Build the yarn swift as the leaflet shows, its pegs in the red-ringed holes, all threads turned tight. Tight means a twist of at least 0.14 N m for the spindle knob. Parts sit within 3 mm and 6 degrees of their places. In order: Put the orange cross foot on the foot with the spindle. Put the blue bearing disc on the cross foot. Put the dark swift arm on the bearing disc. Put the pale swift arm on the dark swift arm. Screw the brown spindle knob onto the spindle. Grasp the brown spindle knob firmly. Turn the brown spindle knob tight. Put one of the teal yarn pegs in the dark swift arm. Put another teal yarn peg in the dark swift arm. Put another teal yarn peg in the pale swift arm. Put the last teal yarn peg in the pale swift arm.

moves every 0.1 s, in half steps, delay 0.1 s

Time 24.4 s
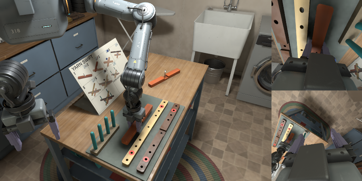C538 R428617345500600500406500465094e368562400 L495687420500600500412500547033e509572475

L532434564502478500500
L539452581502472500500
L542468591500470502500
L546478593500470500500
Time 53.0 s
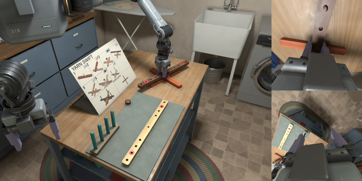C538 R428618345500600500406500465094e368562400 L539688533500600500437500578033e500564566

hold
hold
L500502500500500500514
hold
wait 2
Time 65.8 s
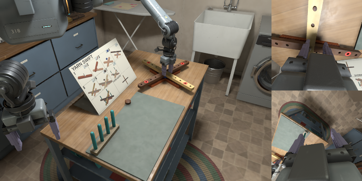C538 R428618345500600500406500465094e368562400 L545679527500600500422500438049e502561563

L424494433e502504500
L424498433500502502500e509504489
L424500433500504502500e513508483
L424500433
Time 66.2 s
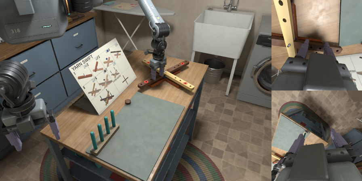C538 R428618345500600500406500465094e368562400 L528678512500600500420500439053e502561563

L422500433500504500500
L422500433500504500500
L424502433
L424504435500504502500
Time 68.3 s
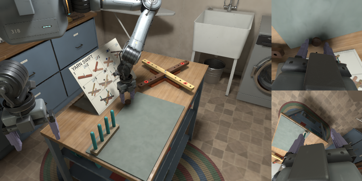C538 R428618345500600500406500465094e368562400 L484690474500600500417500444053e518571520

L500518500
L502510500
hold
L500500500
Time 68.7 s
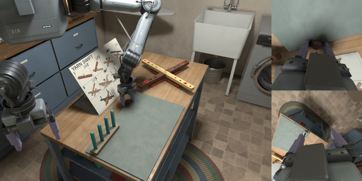C538 R428618345500600500406500465094e368562400 L484694474500600500417500444053e518573518

L500500500500500500460
L500500500500500500460
L500500500500500500460
L500500500500500500460
L500500500500500500463
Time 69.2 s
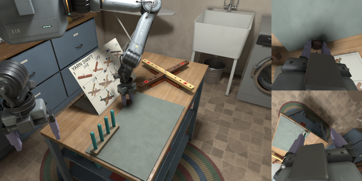C538 R428618345500600500406500465094e368562400 L484694474500600500417500444035e518573518

hold
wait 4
L500476502
L504452504500498500500
L517434517500488500500
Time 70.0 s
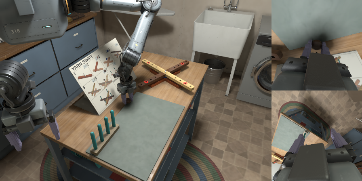C538 R428618345500600500406500465094e368562400 L484690474500600500417500444034e518572519

L532426534500478500500
L549434553500470500500
L560452566500466500500
L567468574500464500500e453478607
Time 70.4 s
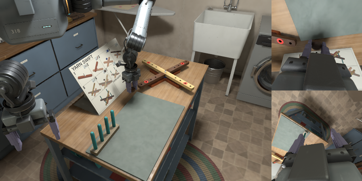C538 R428618345500600500406500465094e368562400 L493675483500600500429500430034e515565538

L571480577500462500500e450484595
L571490577500462500500e453488581
L573494577500462500500e456490567
L573498577500462500500e460492556
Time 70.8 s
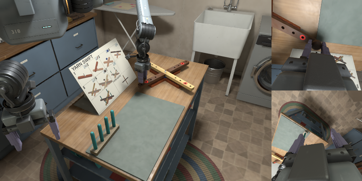C538 R428618345500600500406500465094e368563400 L509671500500600499451499413034e505561559

L571500577500464500500e467494542
L571502577502464500500e472494532
L573502577502462498500e478498525
L573504577500462498500e483498517
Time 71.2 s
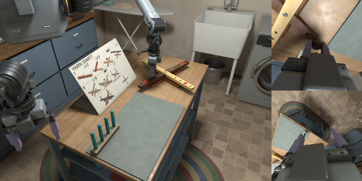C538 R428618345500600500406500465094e368562400 L525671517499600500478500402034e497559569

L571506577500464500500e491498511
L567510574500472500500e498502504
L562514566500478498500e502506496
L545520549e508508493
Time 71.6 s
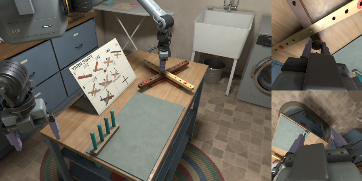C538 R428618345500600500406500465094e368562400 L541673533500600499503499400034e495559572

L526520526
L511514511500500500500
hold
hold
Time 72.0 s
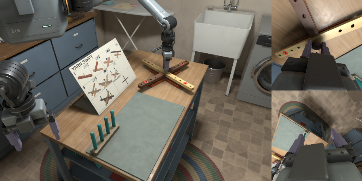C538 R428618345500600500406500465094e368562400 L546677539500600500506500400034e497561570

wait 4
L500502500
L500506498
L500508498
L500508498
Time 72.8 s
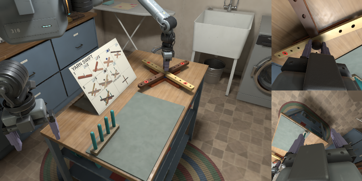C538 R428618345500600500406500465094e368562400 L546678538500600499506499400034e497561570

L500508500
L500510500
L500512500
L500500500
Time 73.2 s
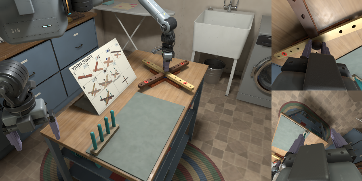C538 R428618345500600500406500465094e368562400 L546679538500600499506499400034e497561569

L498498500
hold
hold
hold
hold
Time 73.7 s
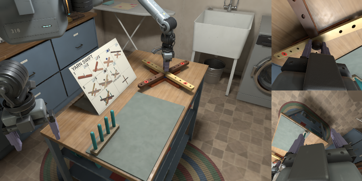C538 R428618345500600500406500465094e368562400 L546678538500600500506500400034e497561569

L500500500500500498500
L500500500500500494500
L500500500501500492500
L500500500500500494500
hold
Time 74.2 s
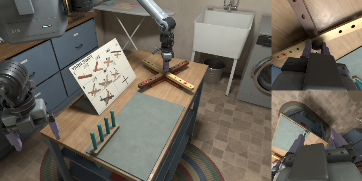C538 R428618345500600500406500465094e368562400 L546678538504600500506499400034e496561571

L502500500
L502502500
hold
L500502500
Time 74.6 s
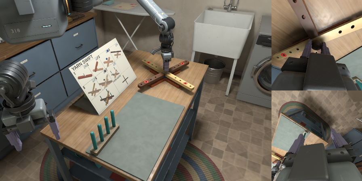C538 R428618345500600500406500465094e368562400 L546679538505600500506500400034e496561571

L500504500
L500508500
L500512500
L498500500
L498498500
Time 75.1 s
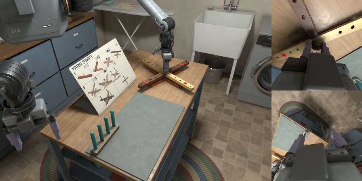C538 R428618345500600500406500465094e368562400 L546679538504600500506500400034e496561570

hold
hold
hold
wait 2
L500500500500500494500
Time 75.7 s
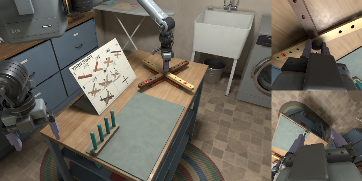C538 R428618345500600500406500465094e368562400 L546678538505600500506500400034e496561571

L498500500501500488500
L498500500
L502500498
hold
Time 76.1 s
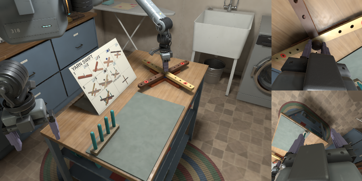C538 R428618345500600500406500465094e368562400 L546679538510599500506500400034e494561573

L502502500
hold
L502502502
hold
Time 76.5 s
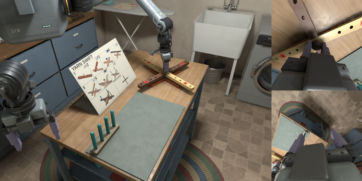C538 R428618345500600500406500465094e368562400 L546679538510600500506500400034e494561572

L500502504500500498500
L498502504
L496502502
L498504500
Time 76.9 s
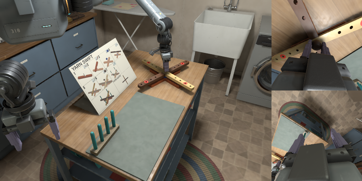C538 R428618345500600500406500465094e368562400 L546679538511599500506499400034e494561573

L498508498
L500510498
L498500500
hold
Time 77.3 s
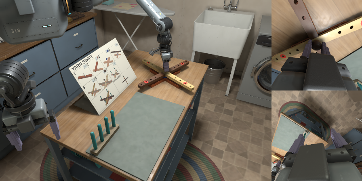C538 R428618345500600500406500465094e368562400 L546679538511599500506499400034e494561573

hold
hold
hold
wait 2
L504498498500500498500
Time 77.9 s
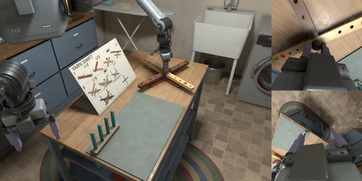C538 R428618345500600500406500465094e368562400 L546679538511599500506499400034e494560573

L506500498500500496500
L504502500500500496500
L500502502
hold
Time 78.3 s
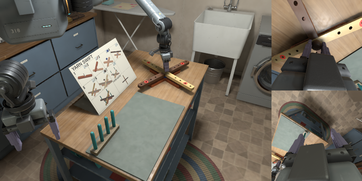C538 R428618345500600500406500465094e368562400 L547679538513599500506499400034e494560573

L498502504
L496502502
hold
hold
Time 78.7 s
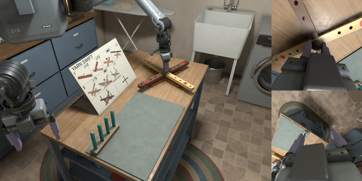C538 R428618345500600500406500465094e368562400 L547679538513599500506499400034e493560573

L498504498
hold
L500504496
L500506498
L500508498
L500510500
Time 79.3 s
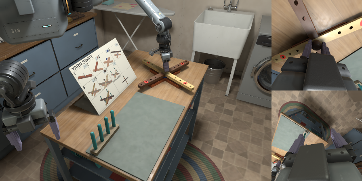C538 R428618345500600500406500465094e368562400 L547679538513599500506500400034e494560573

L500514500
L498500500
hold
hold
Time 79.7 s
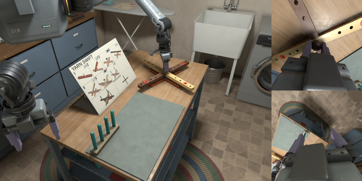C538 R428618345500600500406500465094e368562400 L546679538513599500506499400034e494560573

L502498498
hold
hold
L500500500500500496500
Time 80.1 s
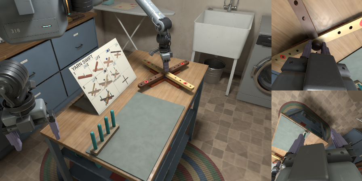C538 R428618345500600500406500465094e368562400 L547679538513599500506499400034e493560573

L498498498501500488500
L496498498501500488500
L500500498
L504500498500500498500
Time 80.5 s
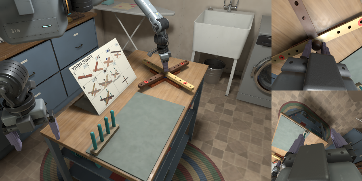C538 R428618345500600500406500465094e368562400 L546678538519598501506499400034e492560575

L506500500
hold
L502502502
L500502504
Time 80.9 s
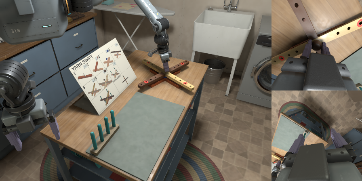C538 R428618345500600500406500465094e368562400 L547678538520598501506499400034e492560575

L498500504
L496500502
L496502498
hold
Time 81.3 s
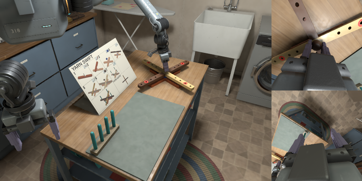C538 R428618345500600500406500465094e368562400 L546679538520598500506499400034e491560575

L500504498
L502506498
L502510498
L500514498
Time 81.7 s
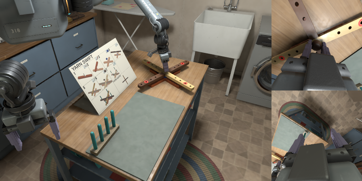C538 R428618345500600500406500465094e368562400 L546679538519598501506500400034e492560575

L498500500
L498498498
L502498500
hold
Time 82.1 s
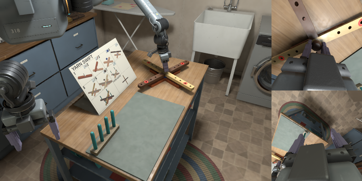C538 R428618345500600500406500465094e368562400 L546679538520598501506499400034e492560575

hold
hold
L500498500500500498500
L500498502499500488500
L498500502499500480500
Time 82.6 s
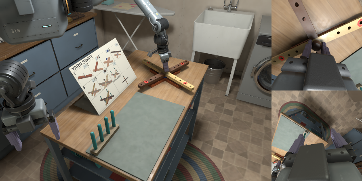C538 R428617345500600500406500465094e368562400 L547678538522598500506499400034e491560575

L496502502499500486500
L500500496
L504500496
L504500498
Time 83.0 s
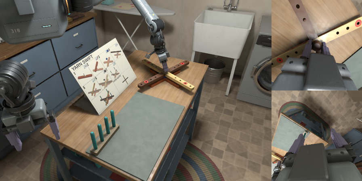C538 R428618345500600500406500465094e368562400 L546679538530596500506498400034e488560578

L504500500
L504500502
L502502504
L498502504
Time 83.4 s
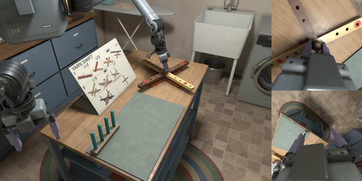C538 R428618345500600500406500465094e368562400 L547679538530596500506498400034e489560577

hold
L496502502
L498504500
L498506498
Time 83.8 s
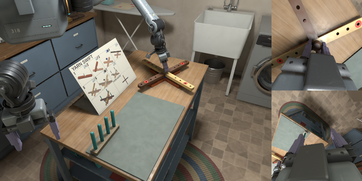C538 R428618345500600500406500465094e368562400 L547679539530595500506498400034e488560578

L498510498
L498512498
L498500500
L498500500500500500500
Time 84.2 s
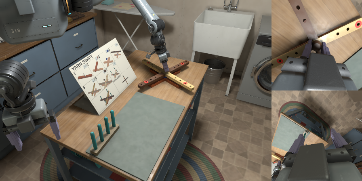C538 R428618345500600500406500465094e368562400 L547679539530596500506498400034e489560578

hold
L502498498
hold
hold
L500498500
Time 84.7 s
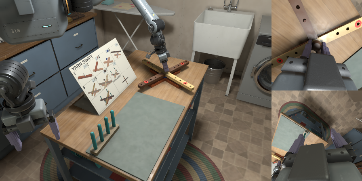C538 R428618345500600500406500465094e368562400 L547679538530595500506498400034e489560578

L500496500
L498496498502500502500
L496496498502500504500
L496498498
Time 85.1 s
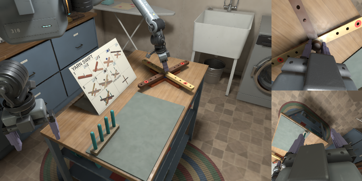C538 R428618345500600500406500465094e368562400 L547678538529596501506499400034e489559578

hold
hold
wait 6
L500502500
hold
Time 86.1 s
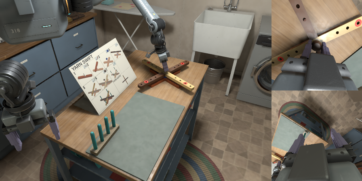C538 R428618345500600500406500465094e368562400 L546678538528596501506499400034e489559577

hold
hold
L502502500
L502502502
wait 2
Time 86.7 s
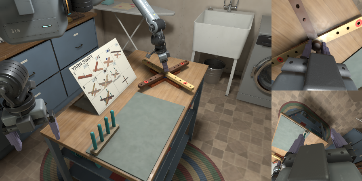C538 R428618345500600500406500465094e368562400 L546678538528596501506499400034e489559577

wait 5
L500502500
L500504500
L500506500
L500506500
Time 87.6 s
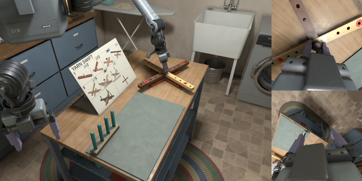C538 R428618345500600500406500465094e368562400 L546679538528596501506499400034e489559577

L500506500
L500508500
L500510500
L500510500
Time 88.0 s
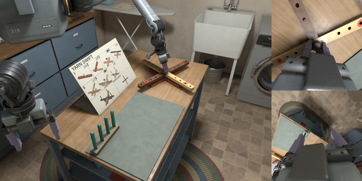C538 R428618345500600500406500465094e368562400 L546680538528596501506499400034e490560576

L500508500
L500498500
hold
hold
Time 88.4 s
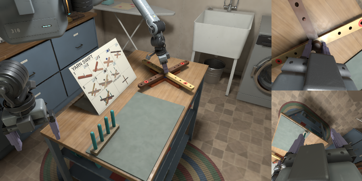C538 R428618345500600500406500465094e368562400 L546681538528596501506499400034e490560576

hold
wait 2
L502498498500518500500
L502498498500538500500
L500498498500544500500
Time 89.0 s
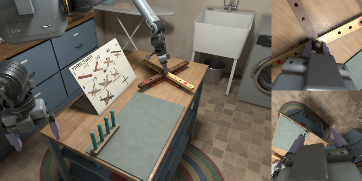C538 R428618345500600500406500465094e368562400 L546681538528596499501499400034e490560576

L500498498500542500500
L500498498500542500500
L500498498500544500500
L500498498500544500500
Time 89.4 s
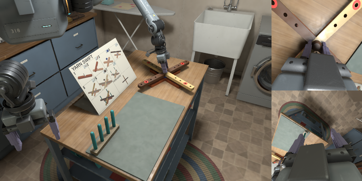C538 R428618345500600500406500465094e368562400 L546681538526596490468499405034e490557576

L500500498500542500500
L500500498500542500500
L500500500500544500500e504496496
L500500500500544500500
